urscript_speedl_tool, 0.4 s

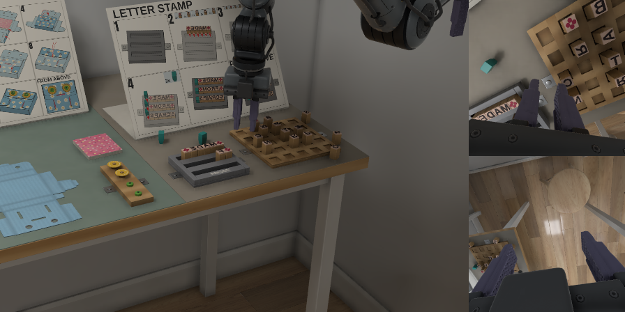R 494 477 1453, 0 100 0, 51 0 -86, 94. L 58 729 1553, 0 100 0, 99 0 -15, 24. Base. Camera 794, 2 46 89, 100 -5 0

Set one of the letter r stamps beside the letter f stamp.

speedl(in_tool([0.000, 0.000, 0.000, 0.00, 0.00, 0.00]), a=5) # right
rq_move(0) # right
speedl(in_tool([0.132, 0.072, 0.014, -0.01, -0.01, -1.41]), a=5) # left
rq_move(190) # left
set_base([0.000, 0.000, 0.000])
